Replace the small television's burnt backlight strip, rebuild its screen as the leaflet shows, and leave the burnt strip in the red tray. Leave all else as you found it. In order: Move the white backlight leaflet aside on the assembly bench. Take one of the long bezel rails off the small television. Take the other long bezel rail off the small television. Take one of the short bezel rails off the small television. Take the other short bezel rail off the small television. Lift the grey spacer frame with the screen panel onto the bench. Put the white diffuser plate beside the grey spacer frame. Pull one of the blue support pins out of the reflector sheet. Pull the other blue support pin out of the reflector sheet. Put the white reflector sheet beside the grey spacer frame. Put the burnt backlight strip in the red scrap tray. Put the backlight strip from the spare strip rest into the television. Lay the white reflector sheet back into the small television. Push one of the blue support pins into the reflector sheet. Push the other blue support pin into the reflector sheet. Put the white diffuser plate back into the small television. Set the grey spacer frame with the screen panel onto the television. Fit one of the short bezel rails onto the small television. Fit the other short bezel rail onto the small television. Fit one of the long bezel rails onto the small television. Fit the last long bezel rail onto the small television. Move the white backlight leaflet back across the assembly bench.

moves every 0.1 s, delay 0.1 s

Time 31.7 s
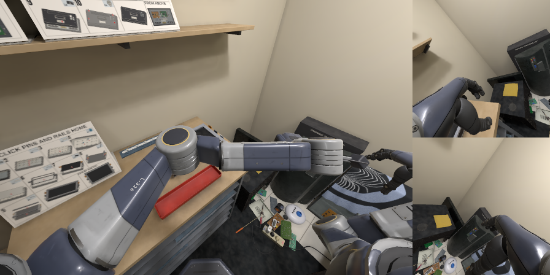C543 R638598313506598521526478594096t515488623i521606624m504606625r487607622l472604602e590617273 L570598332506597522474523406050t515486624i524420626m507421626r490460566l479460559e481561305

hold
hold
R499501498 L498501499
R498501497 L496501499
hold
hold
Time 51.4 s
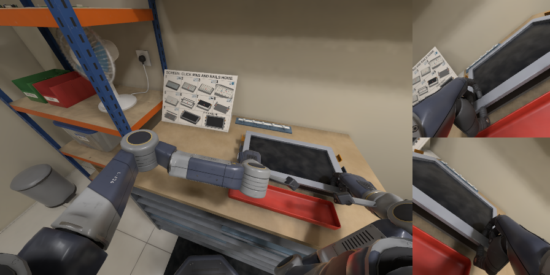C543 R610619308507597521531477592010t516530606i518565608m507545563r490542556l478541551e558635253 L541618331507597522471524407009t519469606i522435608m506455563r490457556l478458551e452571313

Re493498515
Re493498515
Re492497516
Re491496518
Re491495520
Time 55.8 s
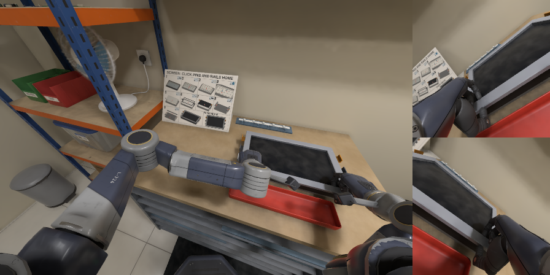C543 R611618307507597521531478592010t518529606i518564608m507545563r490543556l478541551e567634239 L542617331507597523471524407010t519470606i519436608m506455563r490457556l478458551e453570313

hold
hold
R498501499 L498501499
R498500499t501513495i503485491e501499504 L498500499t503487495i501515492
R498498499t502512496i503486492e502499505 L498499499t503488495i501514492
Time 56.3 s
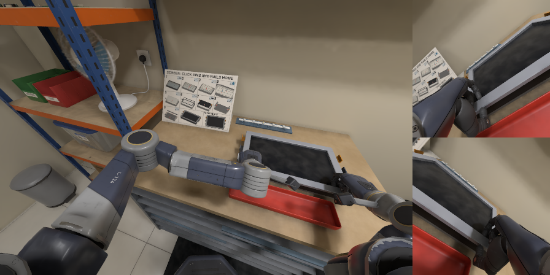C543 R611618307507597521531478592010t518529606i518564608m507545563r490543556l478541551e568634237 L542617331507597523471524407010t519470606i519436608m506455563r490457556l478458551e453570313

R498496499t501511496e504499505 L497496499t503489495
R498493499e508498505 L497493499i502513493
R498491498i501487492e510497505 L498491499t503489495
R498492498e509497505 L498492499
R500495499t501510496e507497504 L499495499t503489496
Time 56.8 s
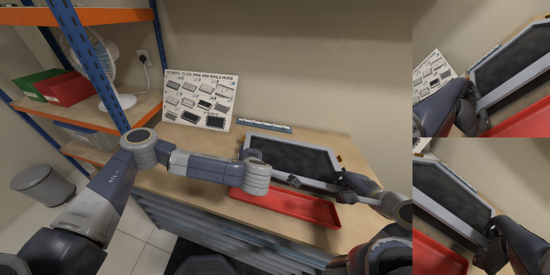C543 R610615307507598521531478592010t518529606i518564608m507545563r490543556l478541551e570634239 L542614331507597523471524407011t519471607i518436608m506455563r490457556l478458551e453569314

R501498499i503487493e505498503 L500498500
R500499499e503499502
Re503499501
L498500499
hold
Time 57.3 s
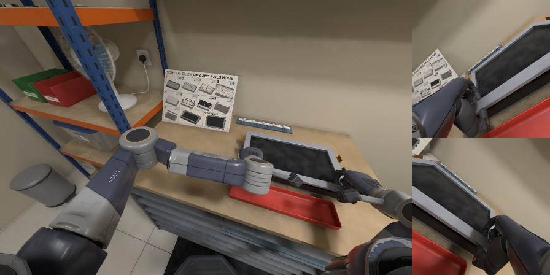C543 R611614307507597521531478592010t518529606i519564608m507545563r490543556l478541551e571633240 L542613331507597523471524407011t519472607i518436607m506455563r490457556l478458551e454568314

L499500499
hold
hold
Lt502489495i502512494
L500501499
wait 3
R498495497 L499495497
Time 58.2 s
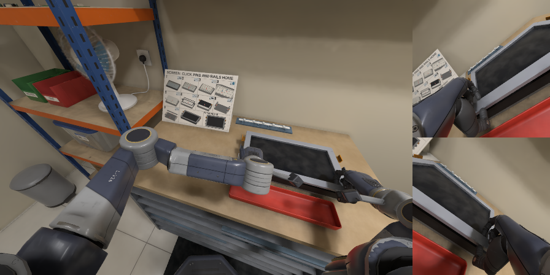C543 R611614307507597521531478592010t518529606i519564608m507545563r490543556l478541551e571633240 L542613331507597523471524407011t518472607i518436607m506455563r490457556l478458551e454568314

R497489495 L498489495
R496480491 L496479491
R495472488 L495472488e501482501
R495467486 L495467487
R495466486 L495465486
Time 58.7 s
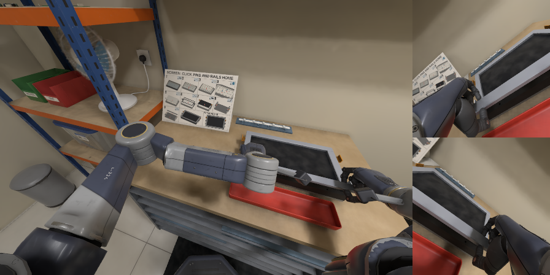C543 R609604303507597521531477592010t518529606i519564608m507545563r490543556l478541551e580630241 L541603327507597523471524407011t518472607i518436607m506455563r490457556l478458551e454564314

R494466488 L493465488
R491466491e541469502 L491466491e498481499
R487467497e542464496 L487468497e492481500
R484468501e540459494 L483469502e487483500
R481471505e536457497 L481471505e484486500
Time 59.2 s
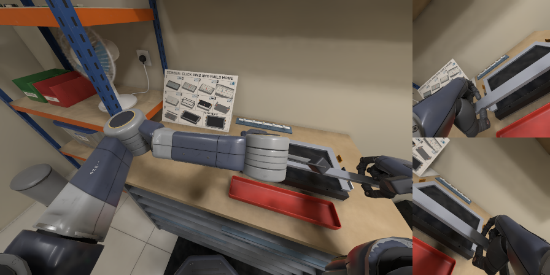C543 R604585299508597521531478592010t518529606i519564608m507545563r490543556l478541551e601616241 L536584323507597523471524407011t518472607i518436607m506455563r490457556l478458551e452555314

R481474507e531459501 L481473507e484488499
R485481506e521468504 L485481506e487491499
R490487503e513478504 L490488503
Re505489502 L495494501
R498499499
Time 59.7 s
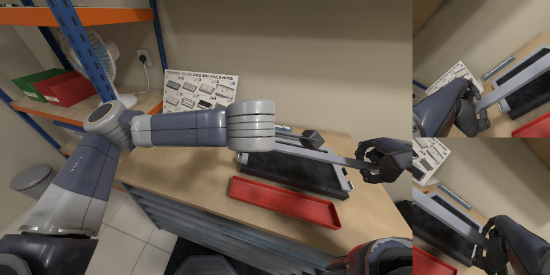C543 R597574302507598521531478592010t518529606i519564608m507545563r490543556l478541551e615597241 L529573326507597523471524407011t518472607i518436607m506455563r490457556l478458551e445550314

R499500499
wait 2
Lt501489495
R497500500 L496501500
R492501503e504493500 L491501503
R482501508e508485499 L482502508
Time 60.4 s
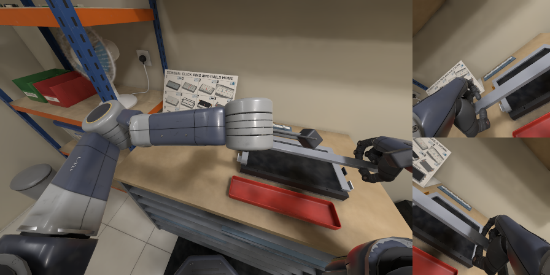C543 R596574303507597521531478592010t518529606i519564608m507545563r490543556l478541551e615597242 L528573327507597523471524407011t518472607i518436607m506455563r490457556l478458551e444549314

R472502512e511475501 L472502512
R465502516e514464503 L464503516
R461502518e516452506 L461504518
R460502519e515443510 L460503519
R461503519e509438516 L460502519
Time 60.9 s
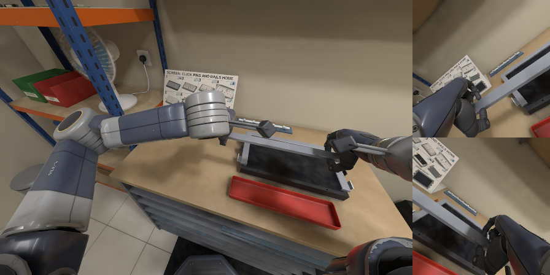C543 R580575311508598521531478592010t518529606i519564608m507545563r490543556l478541551e622580243 L511574335507597523471524407011t518471607i518436607m506455563r490457556l478458551e427553312

R461504519e502440526 L460504519500499500500
R460505519500499501500e495442532 L460505518
R461508521499499501500e489455542 L460509518498498500500
R462512523498498502500e483479553 L460514518496497501500
R462517525497497502500e481501559 L460518518496496502500
